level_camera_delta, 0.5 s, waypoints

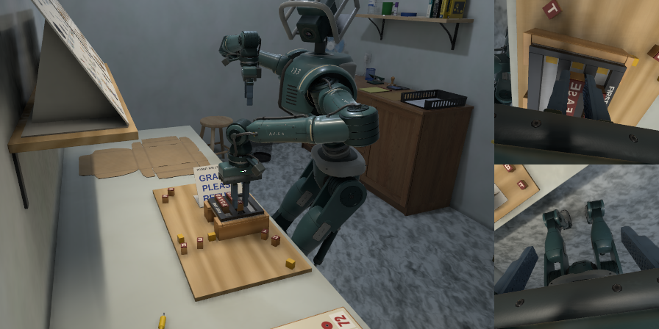R 9 338 1452, 0 100 0, -7 0 100, 110. L -14 527 983, 0 100 0, -93 0 -37, 19. Base. Camera 628, 0 39 92, 100 -1 0

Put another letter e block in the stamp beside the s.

R499500500 L498512502500499500490 B500500500
